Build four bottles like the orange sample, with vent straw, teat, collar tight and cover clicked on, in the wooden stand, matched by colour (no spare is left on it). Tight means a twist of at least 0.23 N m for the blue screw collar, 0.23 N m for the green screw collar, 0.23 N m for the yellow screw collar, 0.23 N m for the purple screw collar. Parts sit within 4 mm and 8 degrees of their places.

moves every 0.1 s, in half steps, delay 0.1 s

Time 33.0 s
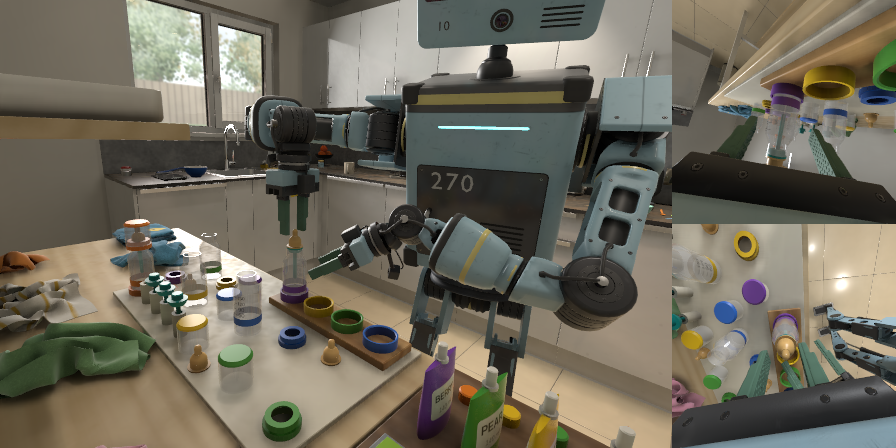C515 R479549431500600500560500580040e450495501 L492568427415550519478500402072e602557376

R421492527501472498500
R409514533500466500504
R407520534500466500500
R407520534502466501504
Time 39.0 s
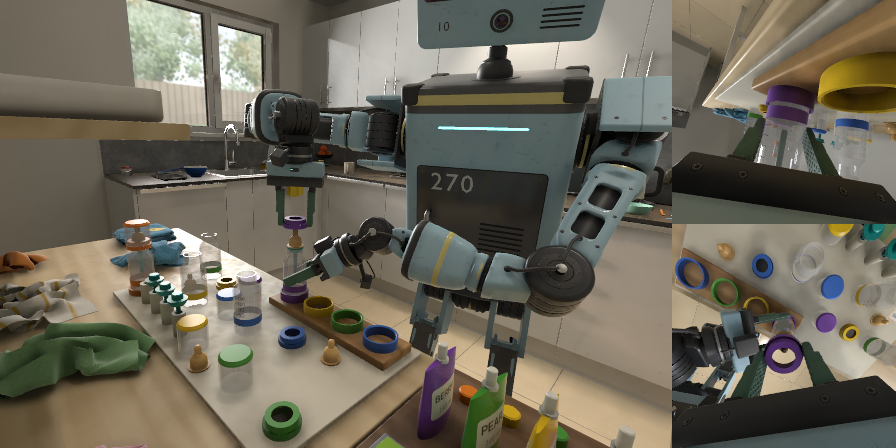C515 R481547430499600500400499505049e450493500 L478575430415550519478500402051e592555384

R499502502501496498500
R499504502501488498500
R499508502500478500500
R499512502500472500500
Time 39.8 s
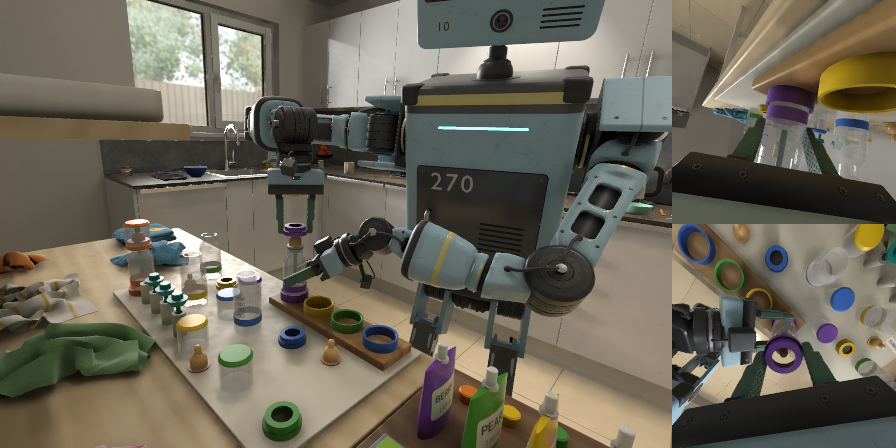C515 R481552430500600500402500479049e450495501 L478575430415550519478500402051e592555384

R500538500e500504497
R500526500500508500500
R498512499498544499500
R500506500498584499500
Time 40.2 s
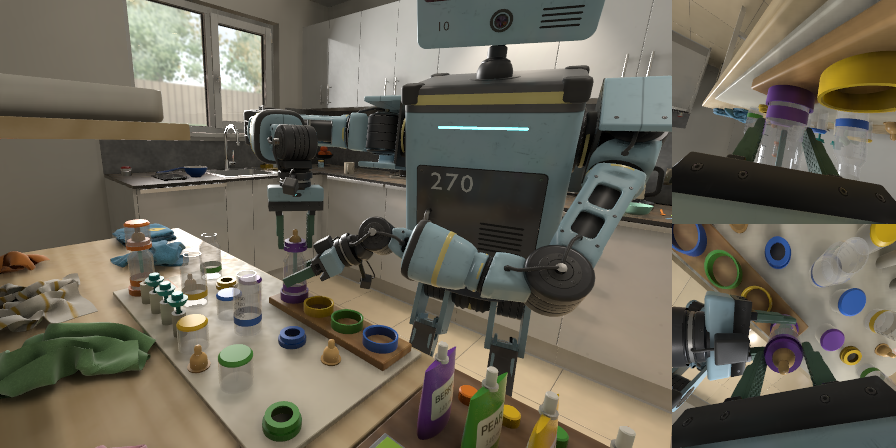C515 R481560430500600500402500480049e450497500 L478575430415550519478500402051e592555384

R500504500500604500500 L500500500
R500504500500610500500
R500504500500608497500e501498498
R500504500500608497500
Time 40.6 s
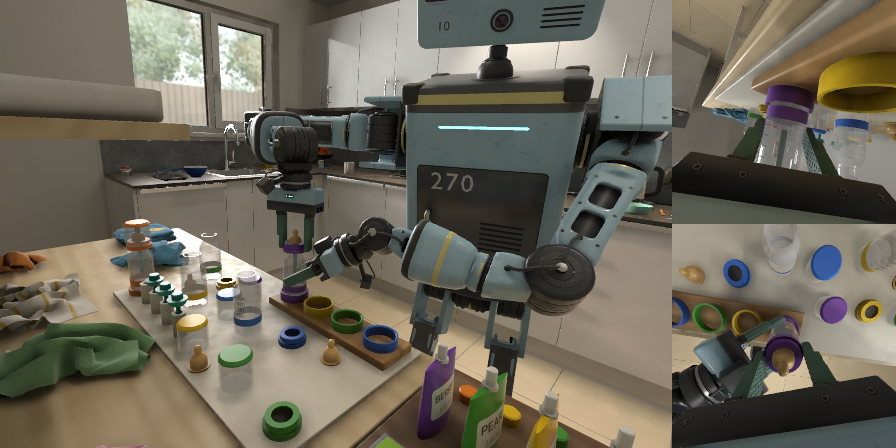C515 R481560430500600500413500549049e450498500 L478575430416550519478500402051e592555384

R500504500498608499500
R499504502500608500500
R497504500500608500500
R497504500500610500500e500496497
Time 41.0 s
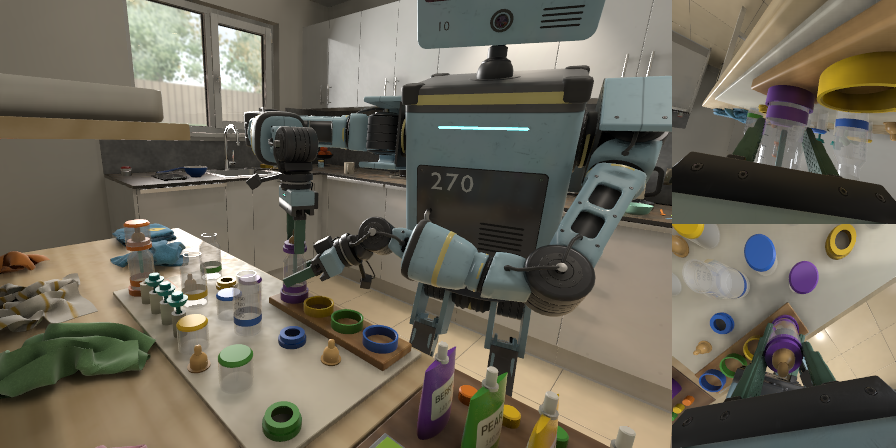C515 R481560430500600499475501597049e450498500 L478575430415550519478500402051e592555384

R499504502498608499500
R499504502498610499500
R499504502501610498500
R499504502501608498500
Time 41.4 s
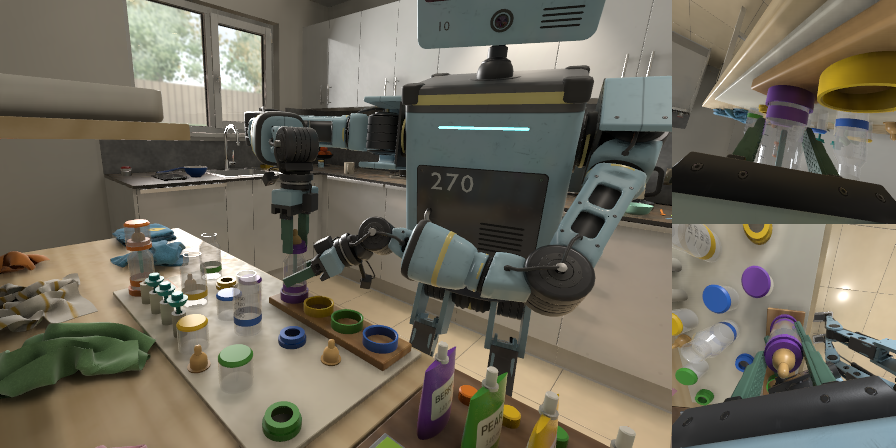C515 R481560430500600499554501584049e450498501 L478575430415550519478500402051e592555384

R499504502501608498500e500496497
R499504502501610498500
R499504502500608497500
R500504503500608497500
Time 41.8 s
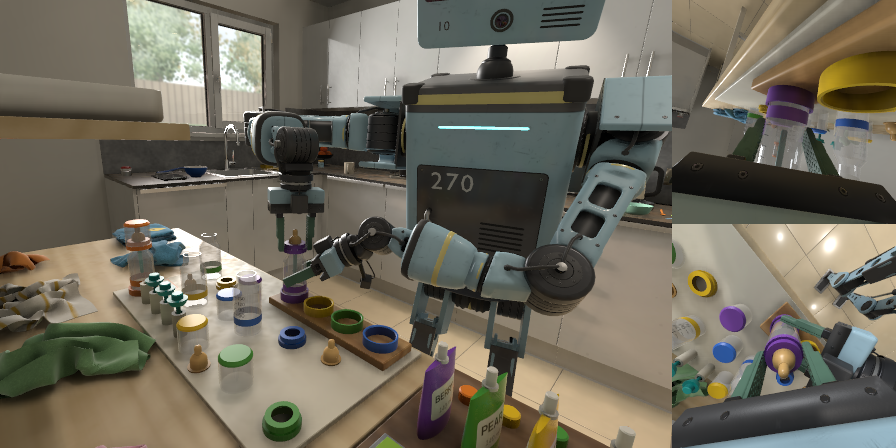C515 R481560430499600500598501518049e450498500 L478575430416550519478500402051e592555384

R500502503501608498500
R500502503501608498500e498498499
R500504503498608499500
R500504503498608499500
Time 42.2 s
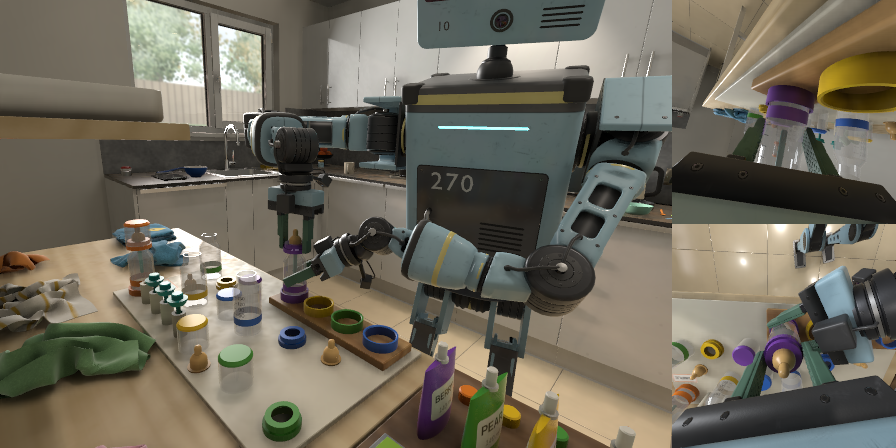C515 R480561430499600500581501442049e450498499 L478575430415550519478500402051e592555384

R500502503500608497500
R502502501500608497500e500498503
R502502501500610497500
R502502501500608500500
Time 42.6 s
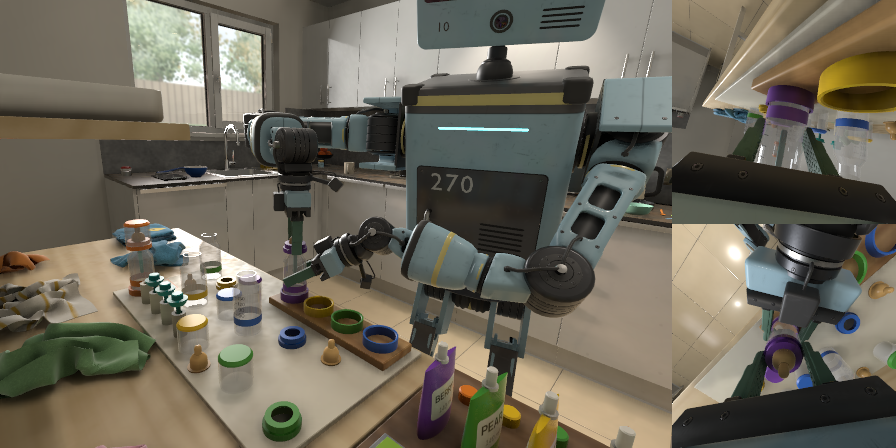C515 R480561430500600500513500401049e450498500 L478575430415550519478500402051e592555383

R502502501500608500500
R502502501500600497500e501498498
R500502500500562497500
hold
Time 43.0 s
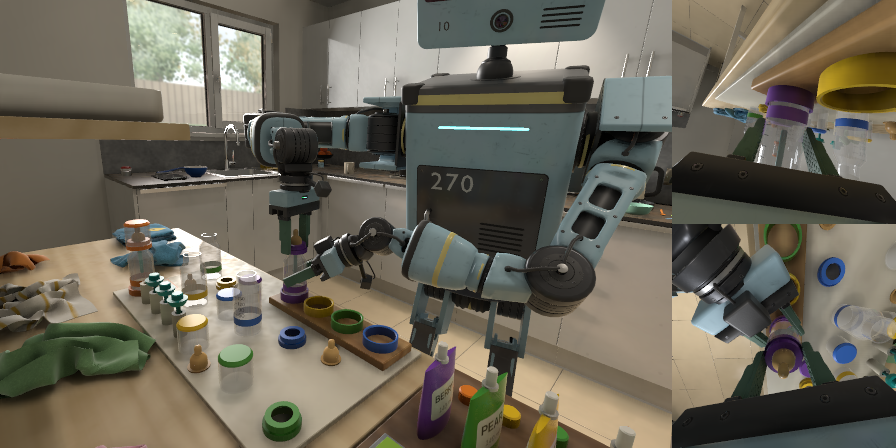C515 R481561430500600501438500422049e450499500 L478575430415550519478500402051e592555383

R502502501500502500500
hold
R502502501500500500511
hold
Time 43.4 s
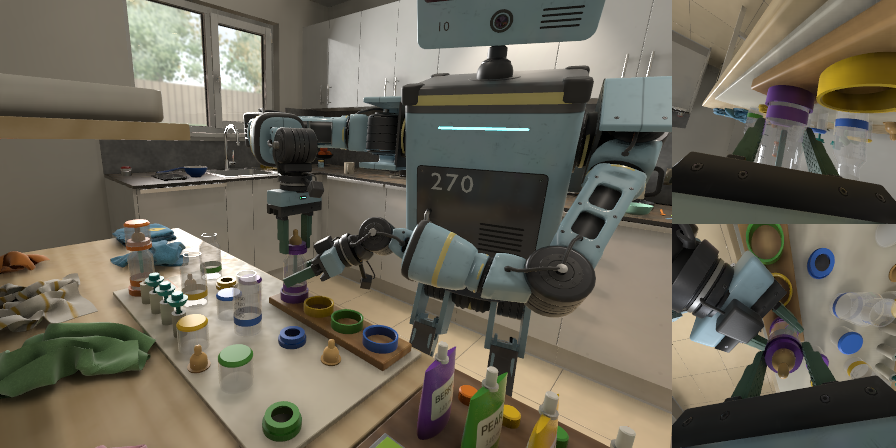C515 R481561430500600500431500428049e450498500 L478575430415550519478500402051e592555383

R500500500500490500500
R498498499500454500500
R500498500502414501500
R500500500502396501500
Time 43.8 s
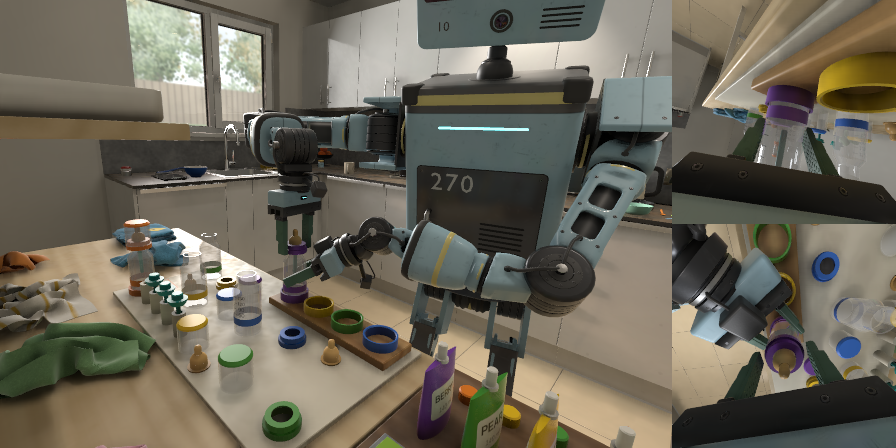C515 R481561430500600500442500418060e450499500 L478575430415550519478500402051e592555383

R500500500500392500500
R500500500500392500500e500494500
R500500500500394500500
R500500500502394501500
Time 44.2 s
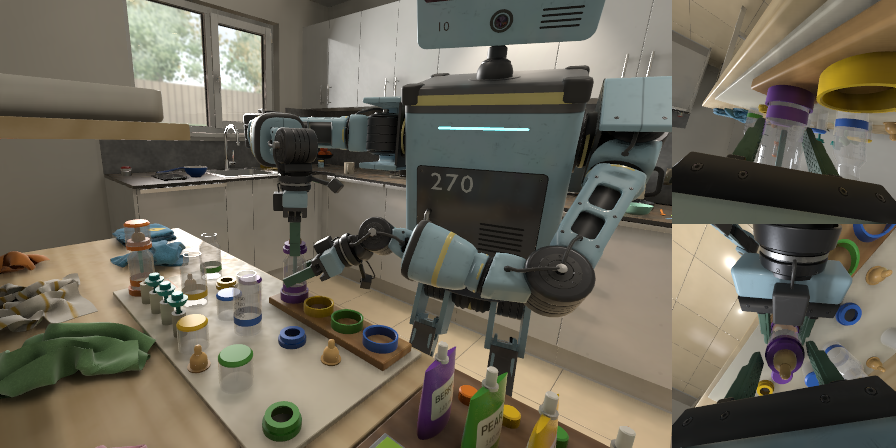C515 R481561430500600501519501402060e450498500 L478575430415550519478500402051e592555383

R499500502500392503500
R500500500499392502500
R500500500500394500500e500494503
R500500500502394501500
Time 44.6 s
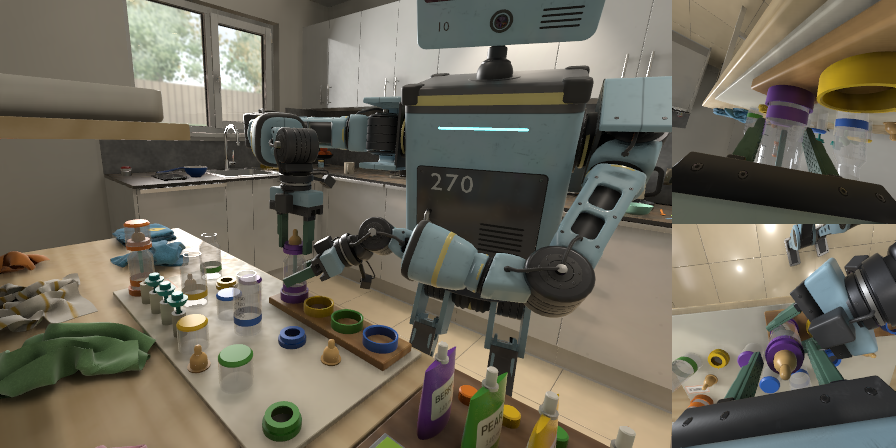C515 R481561430499600500584501446060e450499500 L478575430415550519478500402051e592555383

R498500499502392501500
R500502500502392501500
R500500500500394500500
R500500500500394500500e500494503
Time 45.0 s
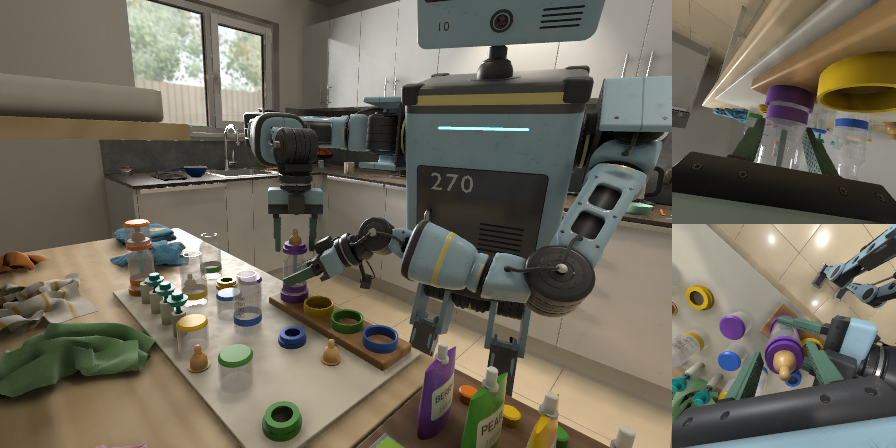C515 R480561430499600500597501524060e450498500 L478575430415550519478500402051e592555383

R500500500500394503500
R501500498500392503500
R500500500502392501500
R500500500500394500500
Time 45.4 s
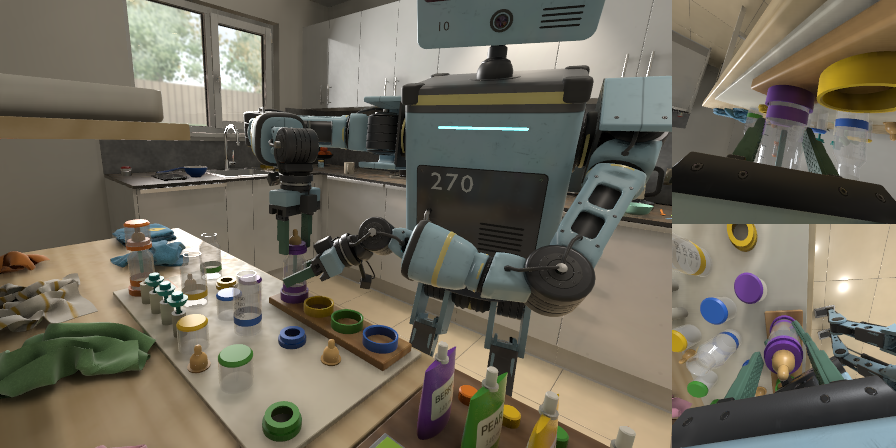C515 R481561430499600499549501587060e450498500 L478575430415550519478500402051e592555384

R500500500500394500500e501496498
R500500500502394501500
R500500500502394501500
R500500500500392500500
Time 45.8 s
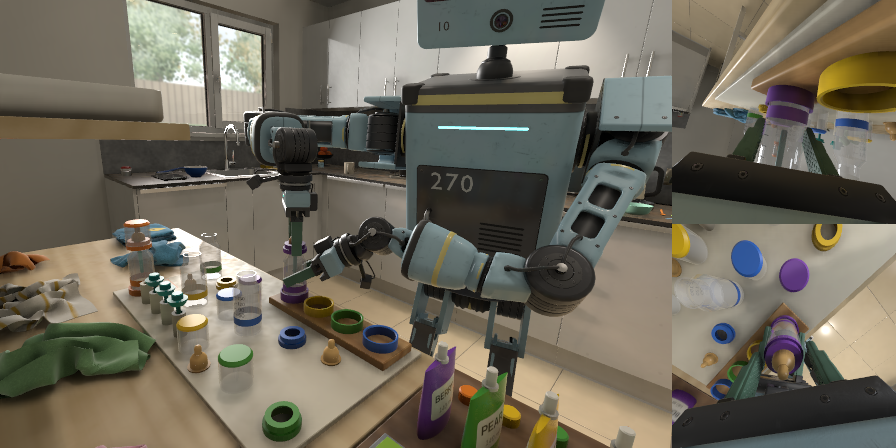C515 R481561430500600500471500596060e450498500 L478575430415550519478500402051e592555384

R500500500500392500500
R499500502500392500500e500494500
R500500500500392500500
R500500500499392502500
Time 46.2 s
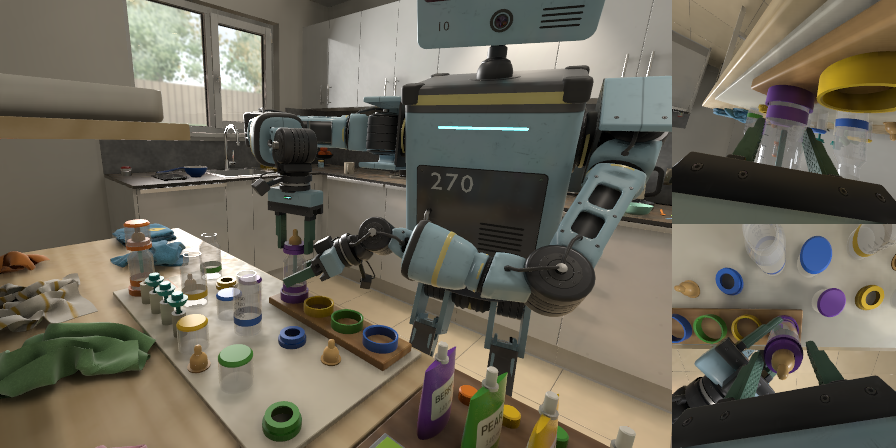C515 R481561430501600500410501544060e450498500 L478575430415550519478500402051e592555383

R502500501499400502500
R500500500500440500500
R500500500500478500484
hold
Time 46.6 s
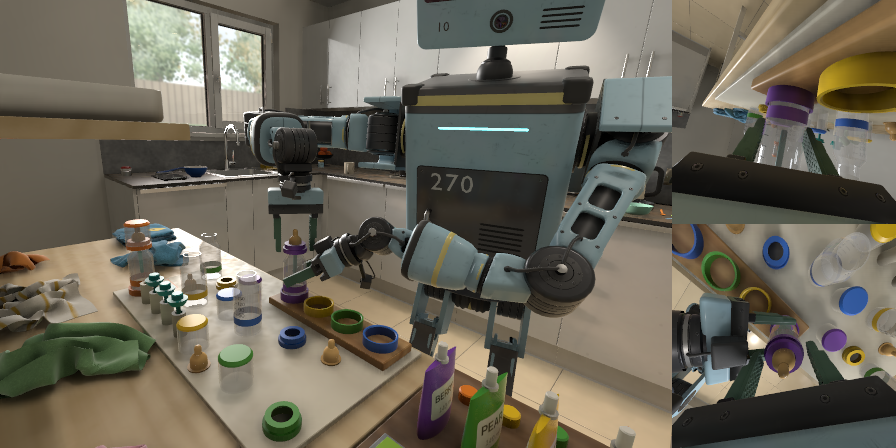C515 R481561430501600500402501479060e450498500 L478575430415550519478500402051e592555383

R500502500500508500500
R500502500500544500500
R500502500501582498500e501496496
R500502500501598498494
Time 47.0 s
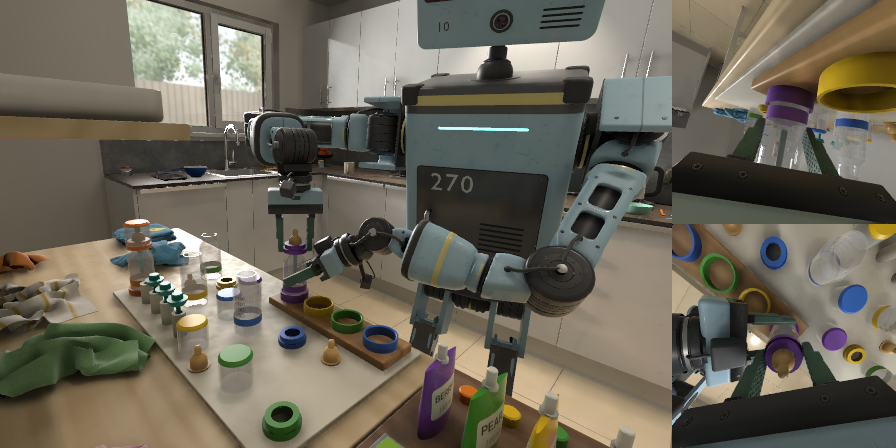C515 R481561430500600500400500491049e450498500 L478575430415550519478500402051e592555383

R500502500500600500500
R500502500498602499500
R500502500498602499500
R500502500498602499500e501496498
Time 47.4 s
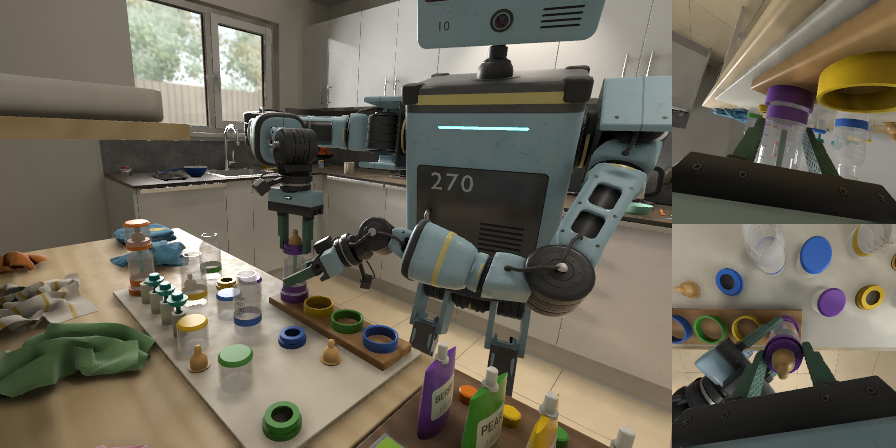C515 R481561430500600500421500561049e450498500 L478575430416550519478500402051e592555384

R500502500500600500500
R498502499498600499500
R497502500498600499500
R497502500498602499500
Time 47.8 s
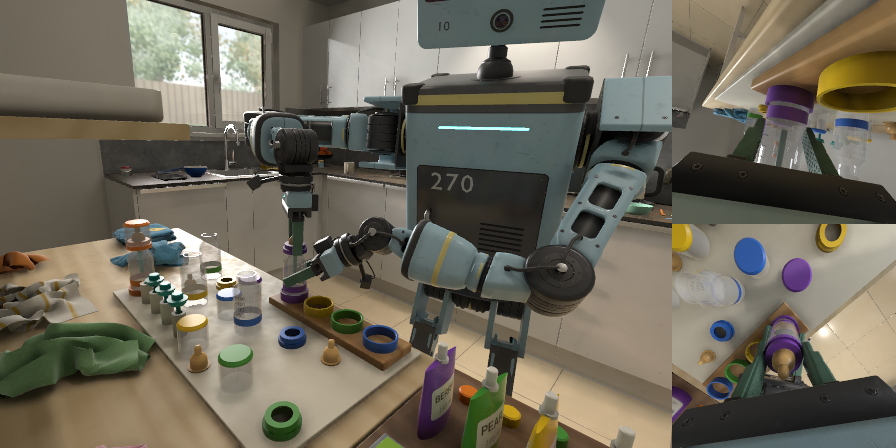C515 R481561430500600500486500599049e450498500 L478575430415550519478500402051e592555384

R499502502500602500500e500498500
R499502502500602500500
R499502502500600500500
R499502502500600500500
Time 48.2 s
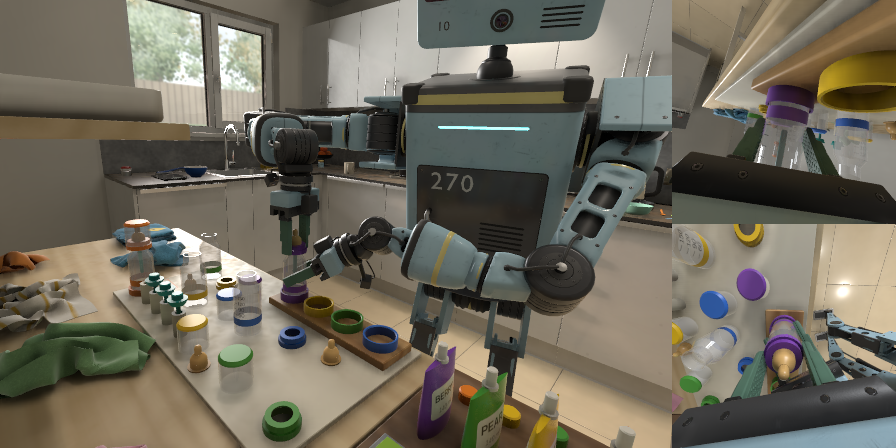C515 R481561430500600499559501581049e450498500 L478575430415550519478500402051e592555384

R499502502500602500500e500498497
R499502502500602500500
R499502502498602499500
R499502502498602499500
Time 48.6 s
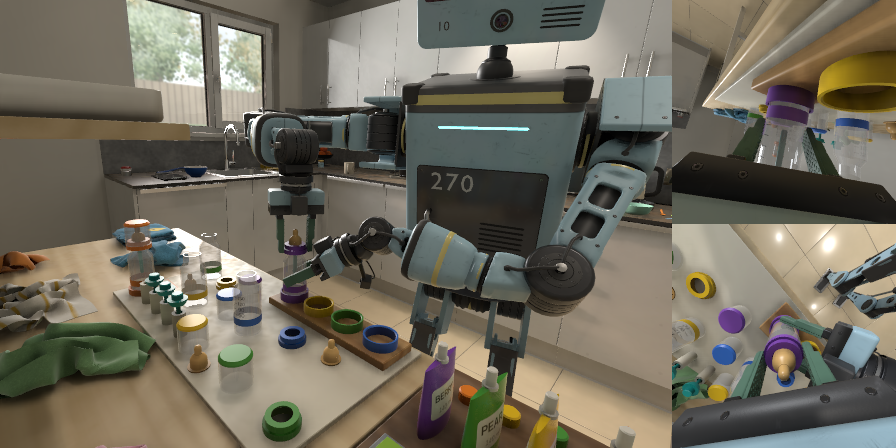C515 R481561430499600500598501518049e450498500 L478575430415550519478500402051e592555384

R499502502501600498500e498498499
R500502503501600498500
R500502503501602498500
R500502503498604499500
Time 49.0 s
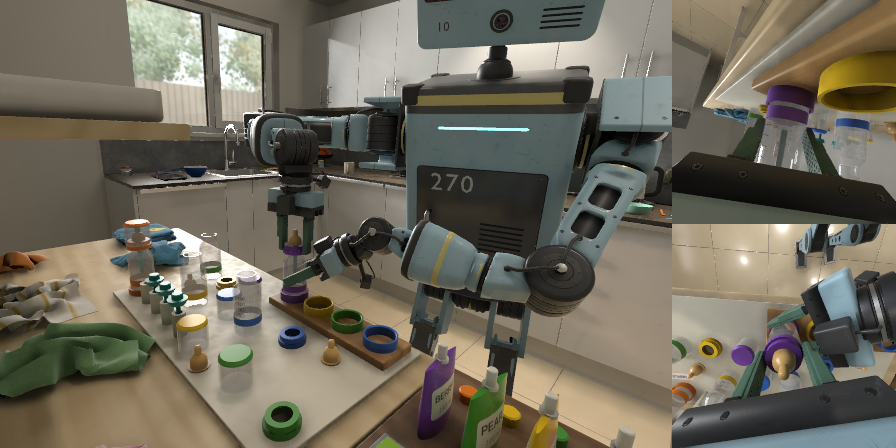C515 R480561430499600500583501445050e450498500 L478575430416550519478500403051e592555383

R498502499498606499500e500498503
R498502499500604500500
R498502499500598500500
R500502500500562500500
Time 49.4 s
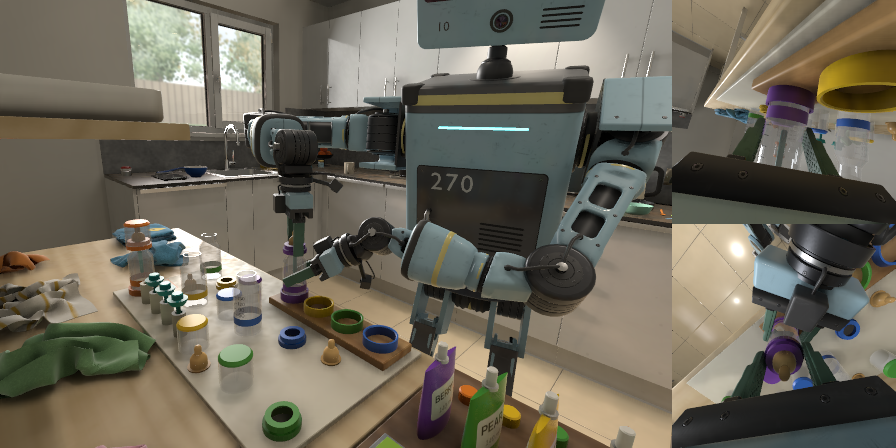C515 R481562430500600500522500402050e450499500 L478575430416550520477500403051e592555383

R499500502
R499500502500506500504
hold
hold
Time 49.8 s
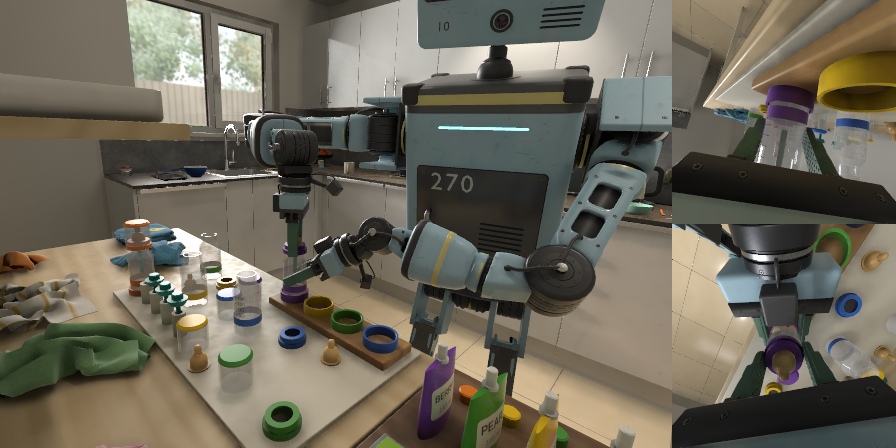C515 R481562430500600500495500400050e450499500 L478575430416550519478500403051e592555383

hold
R500500500500534500500
R500500500500562500500
R500500500501544498504
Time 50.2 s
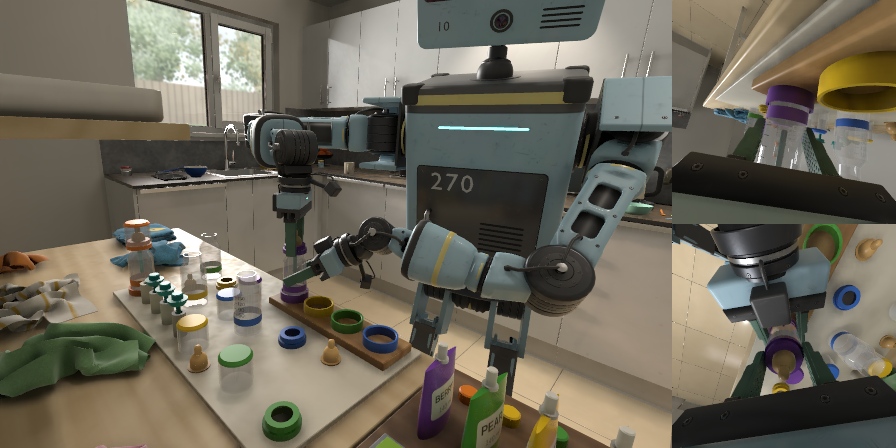C515 R480562430500600500478500402050e450499500 L478575430416550519478500403051e592555383

hold
R500500500500506500504
hold
hold
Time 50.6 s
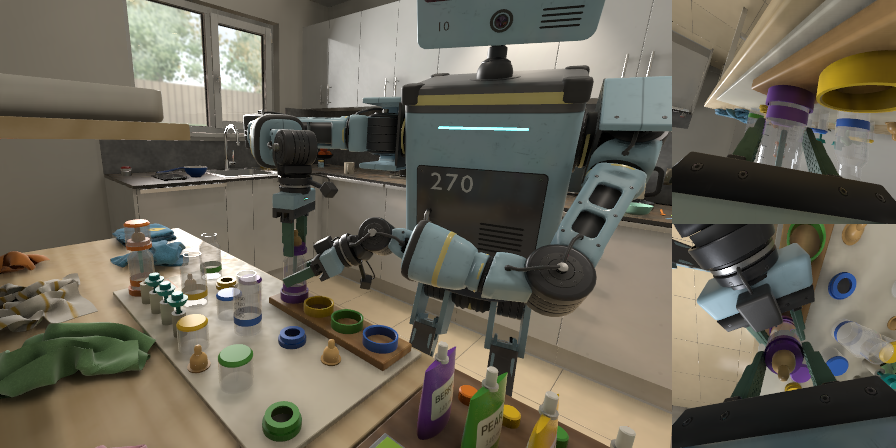C515 R481562430500600501466501406050e450499500 L478575430416550520477500403051e592555383

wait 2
R500500500500534500500e500494500
R500500500500562500500
R500500500500548500500
hold
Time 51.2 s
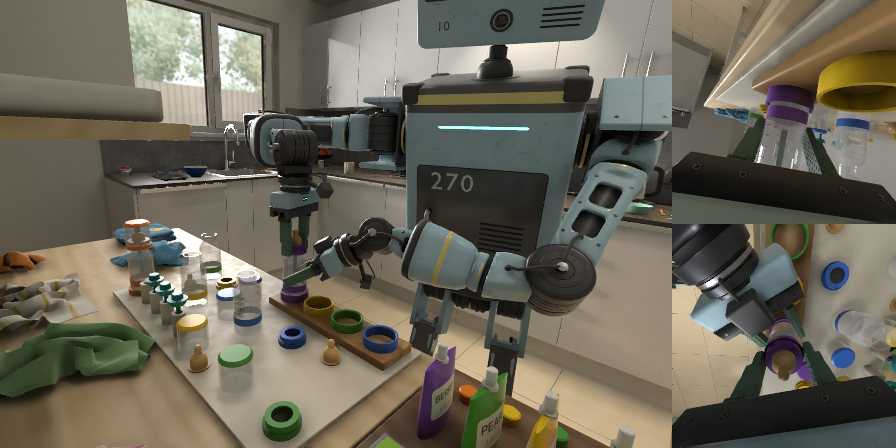C515 R481562430500600500445500416050e450499500 L478575430416550520477500403051e592555383

hold
R502500501500500500504
R502500501500500500511
hold
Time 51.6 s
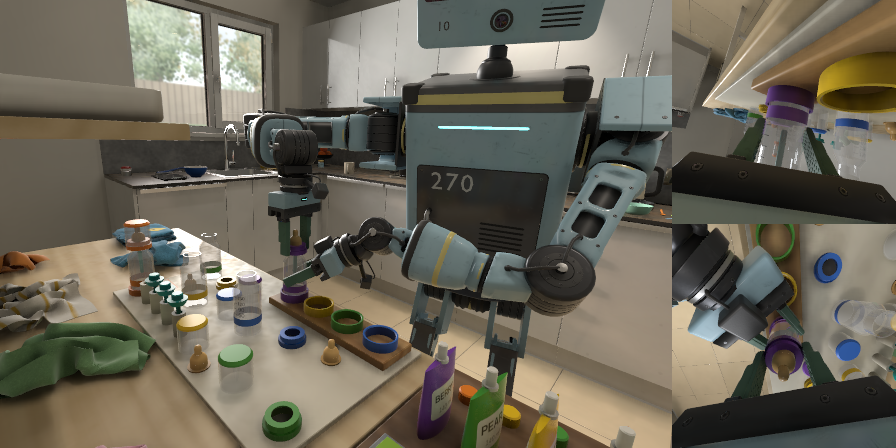C515 R481562430500600500439500421049e450499500 L478575430415550519478500402051e592555384

R500498500500492500500
R500498500500456500500
R500500500500416500500
R500500500500398500500
